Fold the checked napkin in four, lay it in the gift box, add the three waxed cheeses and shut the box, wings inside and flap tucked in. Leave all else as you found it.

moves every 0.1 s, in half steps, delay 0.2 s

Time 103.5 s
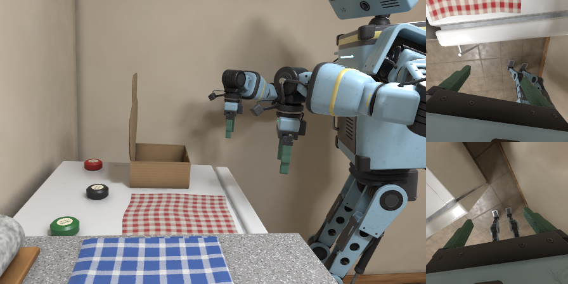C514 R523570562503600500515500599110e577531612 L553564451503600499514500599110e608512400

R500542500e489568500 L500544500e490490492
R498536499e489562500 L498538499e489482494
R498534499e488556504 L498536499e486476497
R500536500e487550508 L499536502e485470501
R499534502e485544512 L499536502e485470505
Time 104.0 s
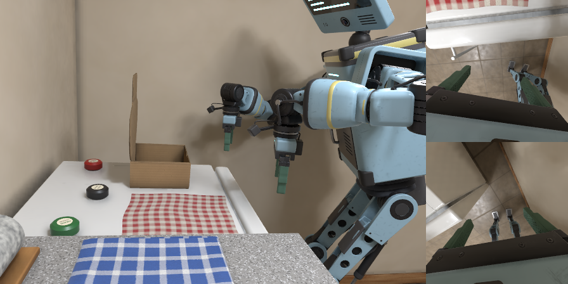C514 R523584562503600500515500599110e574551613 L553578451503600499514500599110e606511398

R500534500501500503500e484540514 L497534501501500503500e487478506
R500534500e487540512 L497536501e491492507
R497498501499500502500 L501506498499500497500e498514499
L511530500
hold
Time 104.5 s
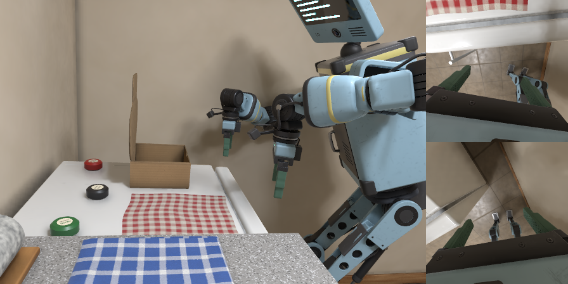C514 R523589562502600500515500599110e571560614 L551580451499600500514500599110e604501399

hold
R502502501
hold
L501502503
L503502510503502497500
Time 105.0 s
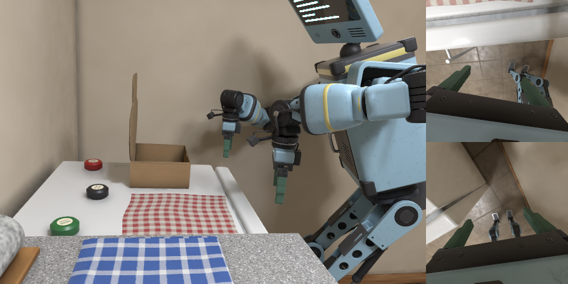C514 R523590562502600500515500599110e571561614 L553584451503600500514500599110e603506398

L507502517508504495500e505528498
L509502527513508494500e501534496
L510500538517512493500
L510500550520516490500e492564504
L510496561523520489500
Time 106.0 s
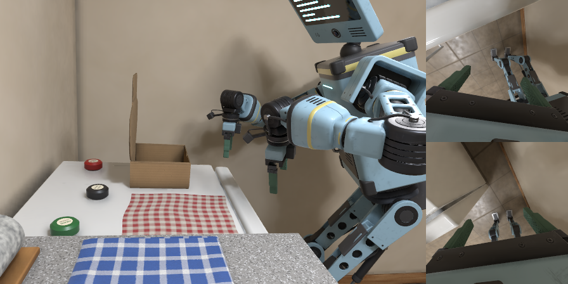C514 R523590562503600500515500599110e572561614 L557581472519595525537469588110e598530401

L515460576525548496500e439548546
L517460570522550497500e435538551
L516458561520550499500e437528552
L517462548516544502500e444520548
L514468539512538502500e451512542
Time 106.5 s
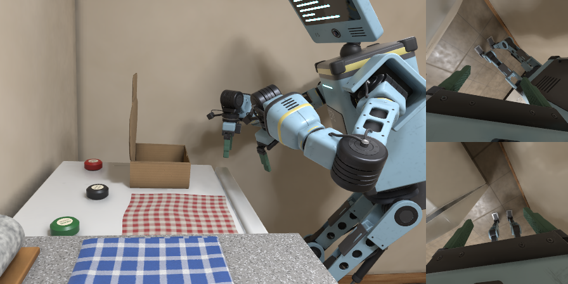C514 R523590562503600500515500599110e572561614 L562570495539585534570448549110e582545413

L513474530508532501500e459506536
L508480520506524502500e472500526
L507488511504514501500
L502496505
hold
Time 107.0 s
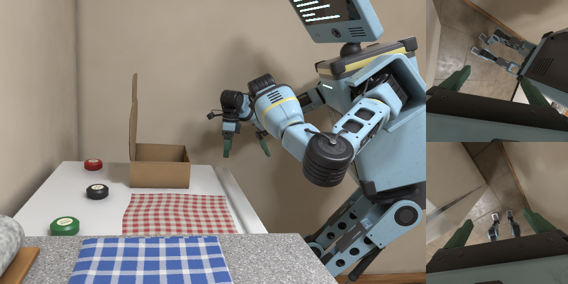C514 R523590562503600500515500599110e572560614 L565563503548583529582446521110e570548424

hold
L500500500
B500504500
B500512500
B500520500
B500524500
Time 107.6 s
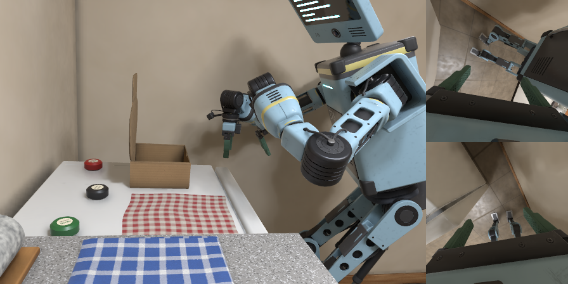C514 R523590561503600500515500599110e572561614 L565562503548583528582446520110e569548424

B500524500
B500520500
B500511500
hold
hold
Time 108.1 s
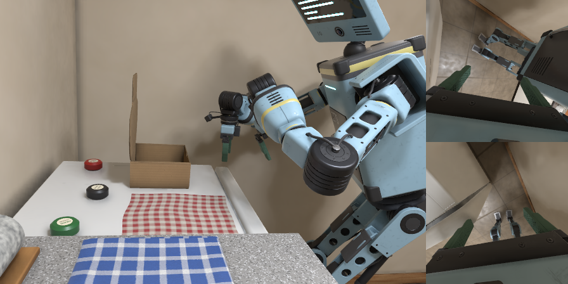C514 R521590549503600500515500599110e570561602 L563562490548583529582446520110e567548412

hold
hold
hold
hold
hold
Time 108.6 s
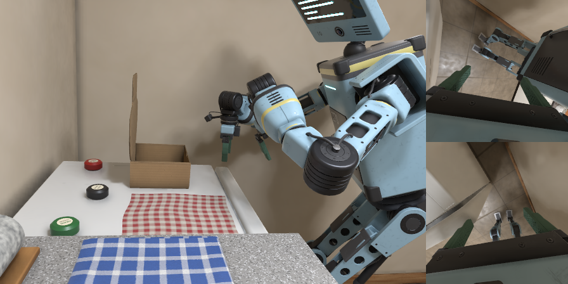C514 R521590549503600500515500599110e570561602 L563562491548583529582446520110e567548412

R499496497500496500460 L496500499499500502460
R499494491499490502460e492486505 L491500495499502502460e498486495
R497488484499480502460e484474509 L484500492499504504460e495478492
R496482482499474502460e480466508 L476500489498506506460e494478494
R494478476497468503466e479460505 L467498484497506509465e491474495
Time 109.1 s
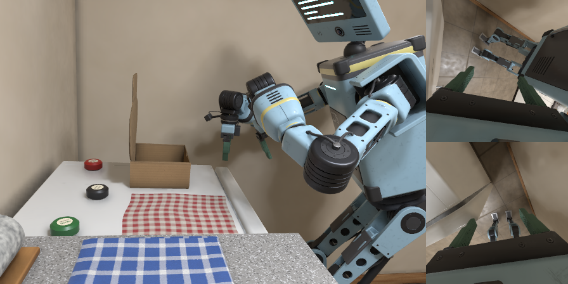C514 R521589548502600500509500600087e569559602 L562562490547584528583447519089e567547411

R494478475497466503500e480458503 L461498479496508511500e490468492
R495478473497464503500e479458499 L455500477495510513500e490464492
R496476471497464503500e480458497 L449498475495512515500e489464494
R495476473497464503500e481458495 L446498474496512516500e489466496
R495476473497464503500e486466491 L447498475496512516500e491466497
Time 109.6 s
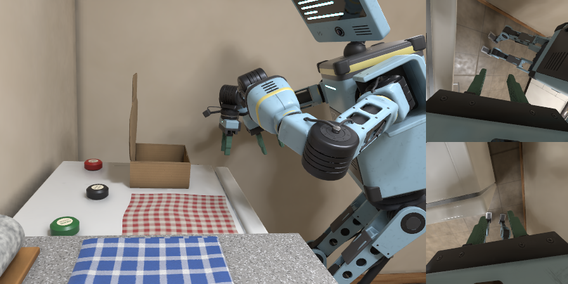C514 R519584542500600498481502598046e563549603 L553562486542588522588455515047e564539410

R495476473497464503500 L447498475494512517500e492466497
R495476473497466503500 L446498474494512517500e492468499
R494478475499466504500 L446498474495510515500e492470497
R495476473499464504500 L447498475495510515500e494472500
R495476473497464503500 L446498474495512515500e493478502
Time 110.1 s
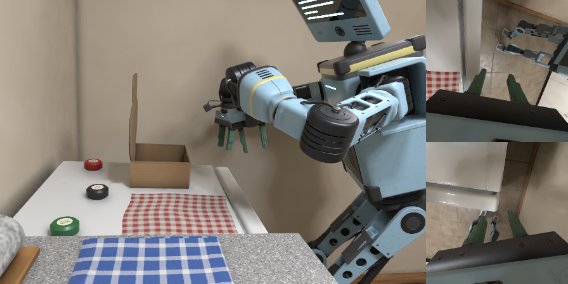C514 R518577534498600495449503586046e560540600 L538562479530594514595469506047e562530409

R493474472497464503500 L445496476496512516500e496480501
R495478473499466504500 L447498477496512516500e496478501
R493474472498464506500 L446496474494512517500e495480502
R495478473497464503500 L447498475495512515500e494490504
R495476473497466503500 L447498477495512515500
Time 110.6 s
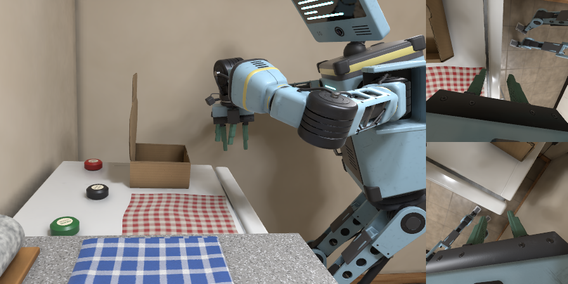C514 R516570526497600492421502561046e557534595 L521561472516598506599484495047e560523409

R496476471497466503500 L451498478495510515500
R495478473499466504500 L456498480495508513500
R496478475499468504500 L466498483496508511500
R497480478497470503500 L473498486497506508500
R497486484497478501500 L482498491498504506500
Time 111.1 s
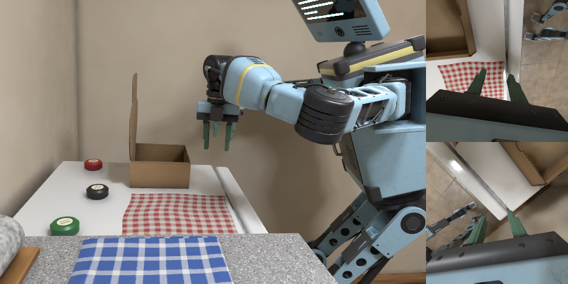C514 R515563518497599488405501532046e556529588 L508561466504600501599496485047e559522410

R497492490499488502500 L489500496
R498496495499494502500
hold
R500500500
hold
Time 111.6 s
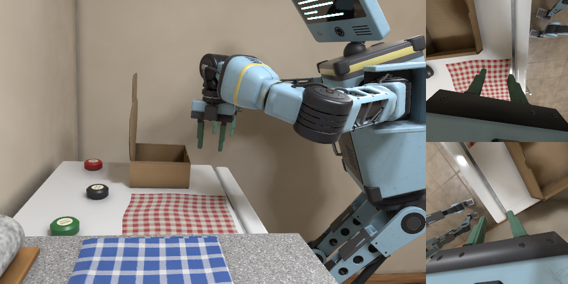C514 R514561515497599486401500517046e556526585 L504561464501600500598499483047e558521411

B501500501
B507504508
B518511522
B531519537
L491506494502500501500 B541525548
B547529555
B549530558
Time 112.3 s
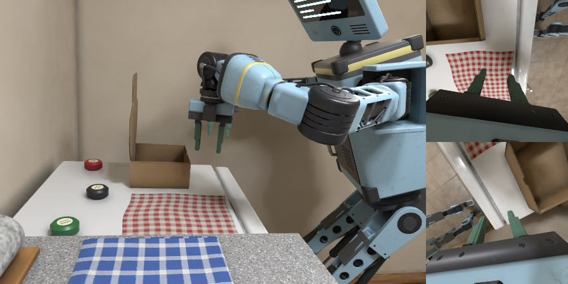C514 R508560505498599486401499511046e545526576 L502560453500600499599500489047e558521403

B547530557
B541526549
B532520538
B521512526
B508505511
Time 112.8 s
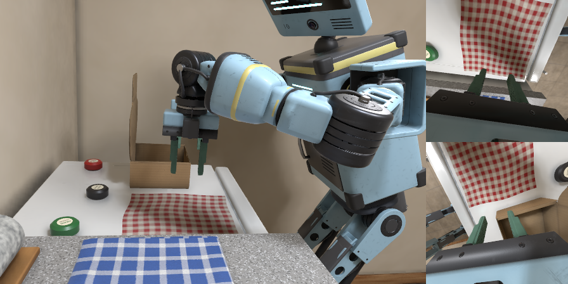C514 R489561466501599486400500492046e510526541 L493561414500600500600500508047e559521374

hold
L505496504
hold
hold
hold
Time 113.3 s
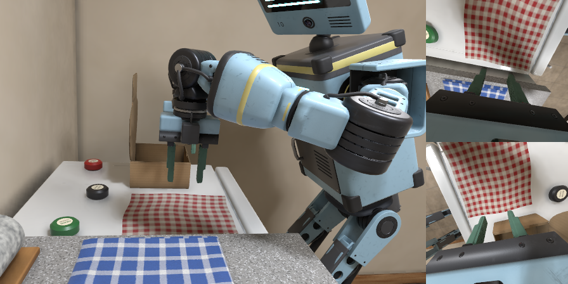C514 R486561453502599486401500486046e504526533 L493560402500600500599500514047e560521368

hold
hold
R500506500e501512498 L500506500e497514500
R500524500501500498500e501542493 L500524500501500498500e493544502
R501542498e500570490 L502542501e489572504
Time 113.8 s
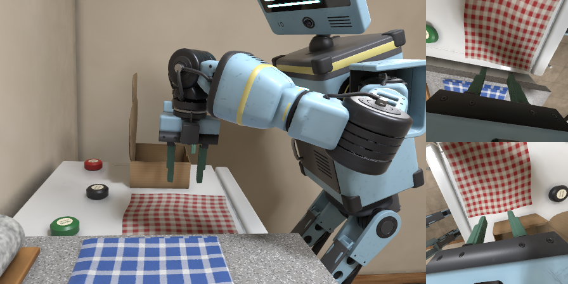C514 R485561454502599486401500486046e504526533 L492561402500600500599500514047e560521368

R500550500e500578490 L500550500e489584504
R500550500500500500500e501576493 L500552500498500499500e491580505
R500546500e501568493 L500546500e492570504
R500540500e501560493 L500540500e493564502
R500534500499500502500e501554493 L500536500e493560502
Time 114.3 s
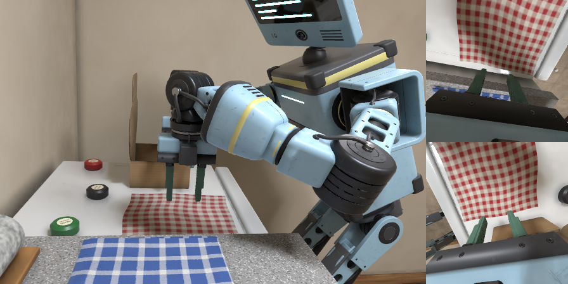C514 R485572453503599486401501486046e504543531 L493572402501600501599499514047e558539369

R498530499e501552493 L500532500500500503500e495556504
R500522500e500546490 L499522502e492552504
R500508500500500503500e503528490 Le492532501
hold
L500498500
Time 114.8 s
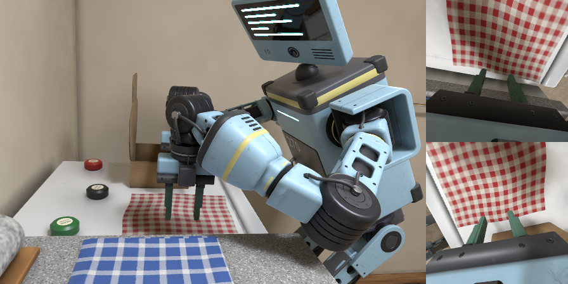C514 R485581453503599486401501486046e504559529 L493581402500600501599500514047e556556370

hold
hold
E498500
E481501
E454502
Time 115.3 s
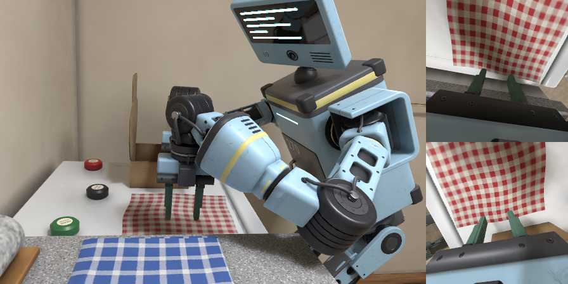C514 R485581453501599486401499486046e504560528 L492581402500600500599500514047e556557370

E429503
E421504
E436503
hold
hold
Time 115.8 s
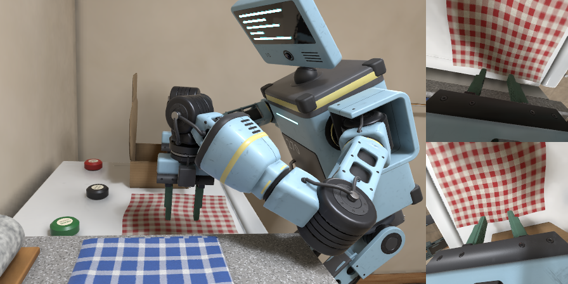C514 R485581453501599486401499486046e504560528 L492581402500600500599500514047e556557370

hold
hold
hold
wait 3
Le505476491
Le509460484
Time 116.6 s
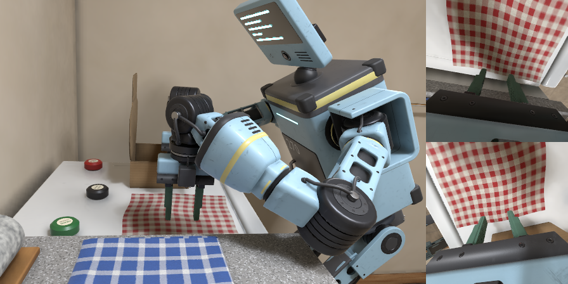C514 R485581453501599486401500486046e504560528 L492581402500600500599500514047e556557370

Le511458484
Le510464488
Le507462490
Le509466490
Le509466492
